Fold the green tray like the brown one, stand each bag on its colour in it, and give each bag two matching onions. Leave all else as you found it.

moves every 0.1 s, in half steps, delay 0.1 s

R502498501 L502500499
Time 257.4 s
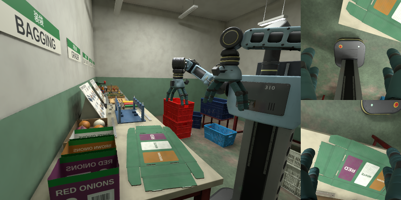C511 R540536453500600500557500418112t519434631i519566631m481566631r481434631e576481520 L570522375500600500443500582112t519566631i519434631m481434631r481566631e633479332

Re486524504
Re466562511
R504500499e451594513 L504498501
Re446608507
Re452598499
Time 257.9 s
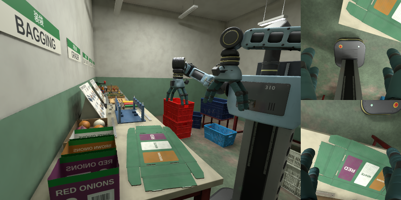C511 R540536453500600500558500418112t519434631i519566631m481566631r481434631e572488522 L570522375500600500443500582112t519566631i519434631m481434631r481566631e633479332

Re462582493
Re475556493
Re483538493
R502498501
Re491516495
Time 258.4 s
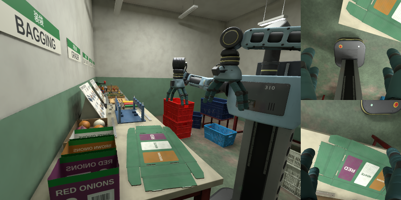C511 R540536452500600500557500418112t519434631i519566631m481566631r481434631e564504521 L570521375500600500443500582112t519566631i519434631m481434631r481566631e633479332

L502500499
Rt500501500i500499500m500499500r500501500
R504492487487492501500t500512500i500488500m500488500r500512500 L499492502515496504500
R506480464470480498500 L493478509538488511500
R504466441451470498500t500511500i500489500m500489500r500511500 L486462519562482516500
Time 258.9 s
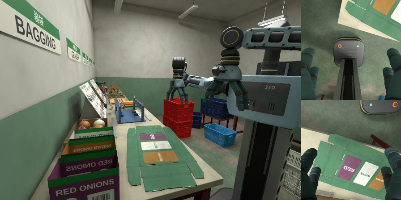C511 R540536452500600497559497419103t519441632i519560632m481560632r481440632e563507521 L570521376499600504442497581112t519566631i519434631m481434631r481566631e633479332

R503454424435464502500t500511499i500490499m500490499r500510499 L480448526576478520500
R495438415423464509500t500511500i500489500m500489500r500511500 L474432532583476522500
R485422413414464517500t500511500i500489500m500489500r500511500e513540514 L469416537588472525500
R470398415405468527500t500512500i500489500m500489500r500511500e516538515 L463394535595466525500
R457376419398476537500t500512500i500489500m500489500r500511500e519540514 L457374525601462527500
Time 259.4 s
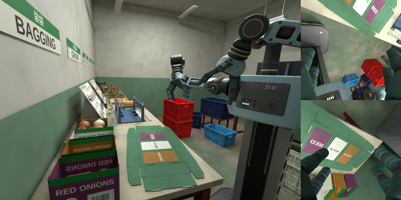C511 R539525435502587452577468445070t519458631i519544631m481544631r481456631e565512523 L564509383482583552434450556112t519566631i519434631m481434631r481566631e638487322

R436350434392488550500t500505500i500489500m500489500r500511500e521548514 L448352506607456526500
R415328455387502561500t500504500i500495500m500495500r500505500e521554512 L442336485612448524500
R389318487388522570500i500495500m500495500r500505500e521554508 L435328458617440519500
R367318522394542572500t500506499i500494499m500494499r500506499e521550508 L431328430621434514500
R345344553408564565500t500501500i500498500m500498500r500502500 L425346397622428504500
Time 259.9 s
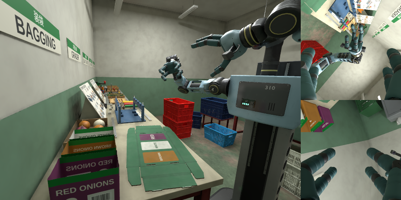C511 R519489424476522405592474471047t519469631i519532631m481532631r481468631e569522525 L550474382444518581439425474112t519566631i519434631m481434631r481566631e645498313

R329380580424580553500 L420372371623422493500
R331440583451586534500i500501500m500501500r500499500 L420420358618420480500
R343498569477584514500 L424468358614422466500
R369558535505572495500 L432526366605424453500
R396608493533558478500 L444580376597424436500e547308597
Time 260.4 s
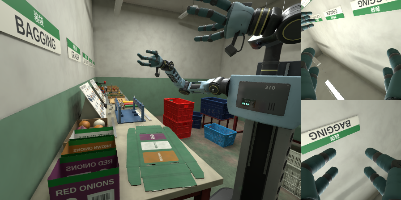C511 R485478438430486430571480432047t519469631i519531631m481531631r481469631e570522526 L532459357409482538464485408112t519566631i519434631m481434631r481566631e654486314

R434626462551538469500 L462606391579430433500
R472616446554518470500 L486606417559442438500
R503596440551502473500 L503594447540456447500
R520584439548492476500 L510588472530468452500
R526576439548486478500 L511586484526474453500
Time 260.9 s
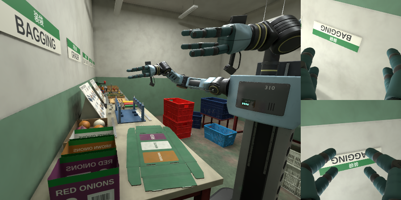C511 R477501429421522442558494419047t519469631i519531631m481531631r481469631e563509521 L527480342401514502503532405112t519566631i519434631m481434631r481566631e657460334

R528564448541486481500 L511574491522480460500e480456586
R526546460533486487500 L513554498515484469500e484474556
R527532470524486490500 L514540502510490478500e492490527
R528524475521486493500 L515534506507494481500e495498509
R527522479519486493500 L516534509507496481500e495508488
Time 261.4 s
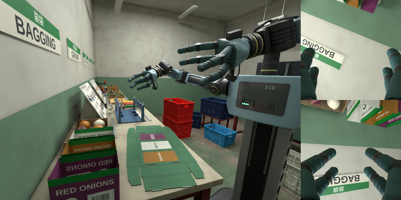C511 R481511421429541442565505424047t519469631i519531631m481531631r481469631e560502517 L529491341406533495519539410112t519566631i519434631m481434631r481566631e655454344

R525520478518486495500 L516536511507496481500e498516470
R524520480518486495500 L516536511507496481500e498522458
R525520478518486495500 L516536509507496481500e496526457
R527522479518488495500 L516534509507496483500e495524461
R527522479518488495500 L516532509507496483500e493524467
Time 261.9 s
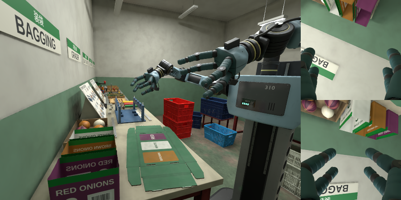C511 R486516417437551442572512432047t519469631i519531631m481531631r481469631e559498515 L531498343411545493527540413112t519566631i519434631m481434631r481566631e655457340

R527520479518488495500 L514530508507496483500e492524471
R525520478519486493500 L515532506507496483500e489522474
R539526474527478491500 L523544513509494476500e487526471
R579546458551454488500e482458453 L552580529514492452500
R621562447575428484500e477442429 L583612551517492428500
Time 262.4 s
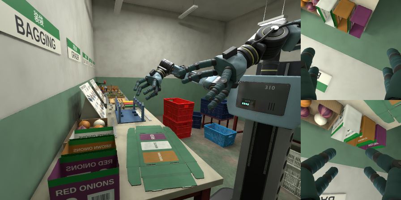C511 R492521412446563444580518442047t519469631i519531631m481531631r481469631e557493511 L534506345418557493536541416112t519566631i519434631m481434631r481566631e654461334

R651564452588410484500e477436414 L612624565517494413500
R659554467590400482500e480438409 L628616570516498409500
R653538490584400482500e485448415 L634594570511502412500
R639522509578402481500e490456418 L636574564508504415500
R626508524573406479500e493462423 L635554559505508418500
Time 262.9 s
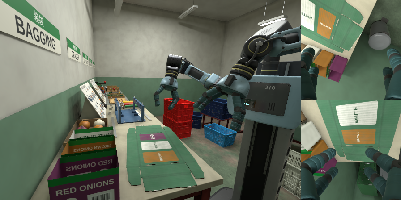C511 R521533405482594470597522512047t519469631i519531631m481531631r481469631e553482497 L557529357463593498557521420112t519566631i519434631m481434631r481566631e650464333

R606500530564416481500 L621538549504510428500
R570496524544442485500 L584520532502508451500
R537496515
hold
hold
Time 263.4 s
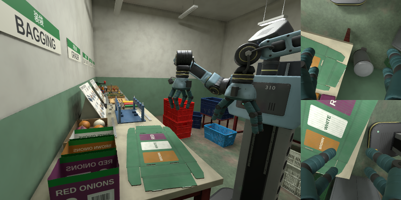C511 R537534410500600499582501557047t519469631i519531631m481531631r481469631e553476486 L577536364499600500557500418112t519566631i519434631m481434631r481566631e646465334

hold
hold
hold
L504500499
R504498499
L504500499
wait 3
R504498501
R508500502499500496500
R516502502495498490500e500502506
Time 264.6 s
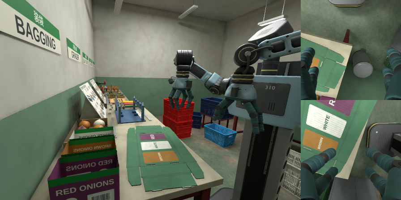C511 R538534410500600500582500557047t519469631i519531631m481531631r481469631e553476485 L577536364500600500557500418112t519566631i519434631m481434631r481566631e646465334

R524504503491496481500e502504515
R534502504485494473500e505504524
R543500504477492464500e507508533
R552496500468492458500e509510542
R559488496459492453500e511514549
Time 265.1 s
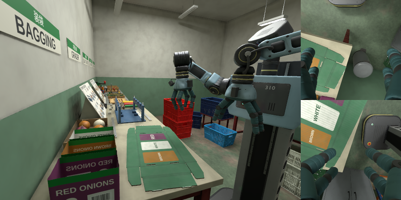C511 R543534410514599492580494560047t519469631i519531631m481531631r481469631e554477489 L577536364500600500557500418112t519566631i519434631m481434631r481566631e646465334

R563476489449494446500e511518555
R564460481437498443500e514524560
R558442473428506440500e517530565
R547424468418514437500e518538568
R527404464410522437500e518548570
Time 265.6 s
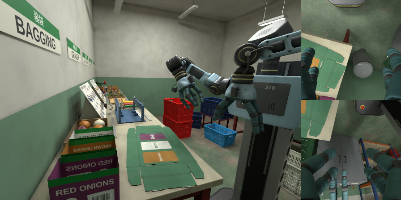C511 R555529407547579460574489566047t519469631i519531631m481531631r481469631e557480500 L577536364500600500557500418112t519566631i519434631m481434631r481566631e646465334

R502388465402534436500e519558570
R470380473402546436500e520568568
R438382482404560435500e519580564
R408396494414570432500e518590559
R384426506425578427500e517598551
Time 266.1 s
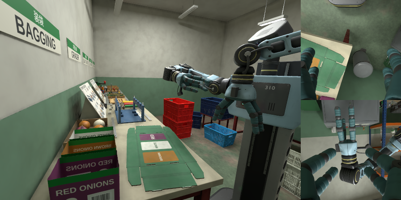C511 R555506399552513416585495552047t519469631i519531631m481531631r481469631e561492514 L577536364500600500557500418112t519566631i519434631m481434631r481566631e646465334

R370468511444582419500e514604537
R369520506467580413500e510616524
R392572486494568411500e503626511
R433602458524546424500e493628490
R479606434546522449500e476608466
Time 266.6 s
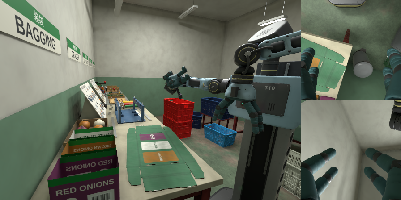C511 R528499400492466406590458508047t519469631i519531631m481531631r481469631e564512522 L577536364500600500557500418112t519566631i519434631m481434631r481566631e646465334

R509594419562504478500e466578453
R520584423573494508500
R526582432580484531500e452524436
R535580443586472550500e449508431
R543576458589460559500e446488426
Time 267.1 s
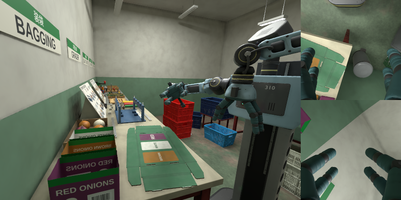C511 R525519386481505402583447481047t519469631i519531631m481531631r481469631e557528513 L577536364500600500557500418112t519566631i519434631m481434631r481566631e646465334

R551570475588448565500e449476425
R552562492588440565500e451462426
R551552510586434564500e456450429
R544540527584430564500e461440433
R535528543581428559500e467436432
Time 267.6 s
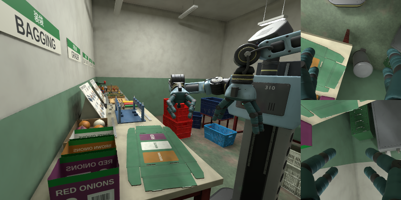C511 R535535381499557418600496496047t519469631i519531631m481531631r481469631e547524499 L577536364500600500557500418112t519566631i519434631m481434631r481566631e646465334

R526514555576430553500e473432440
R515502565574434546500e483430449
R507492571569444536500e489428457
R501484571563456526500e495432461
R495478567556472516500e500434471
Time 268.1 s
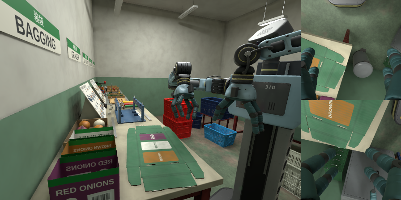C511 R540540393501591460586520547047t519469631i519531631m481531631r481469631e543510489 L577536364500600500557500418112t519566631i519434631m481434631r481566631e646465334

R493474562550488508500e503440476
R491474554541500501500e505448483
R491476545532508499500e506458487
R494480536524510496500e505468489
R497486526517510499500e504476493
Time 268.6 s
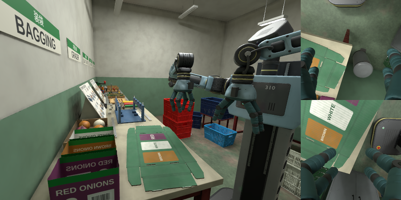C511 R538536406499600492579506561047t519469631i519531631m481531631r481469631e543499485 L577536364500600500557500418112t519566631i519434631m481434631r481566631e646465334

R499490516511508499500
hold
R501496502
hold
hold
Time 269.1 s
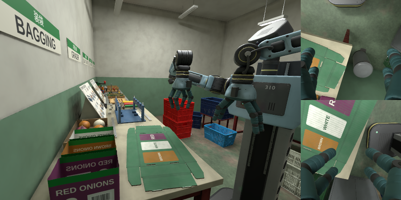C511 R537534410500600500582500557047t519469631i519531631m481531631r481469631e544495484 L577536364500600500557500418112t519566631i519434631m481434631r481566631e646465334

hold
B503498495
B513492483
B526484465
B537476449
R488506505501500498500 B543471439
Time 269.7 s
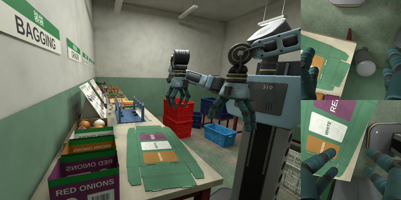C511 R529533417499600500586501552047t519469631i519531631m481531631r481469631e538495494 L566536369499600500551500414112t519566631i519434631m481434631r481566631e626465335

B544469437
B540472443
B532479455
B520488472
hold
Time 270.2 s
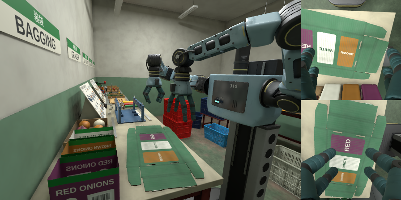C511 R504534443501600500594500535047t519469631i519531631m481531631r481469631e530495513 L531536389501600499535499406112t519566631i519434631m481434631r481566631e591465342

hold
hold
R500500500
L495502503
hold
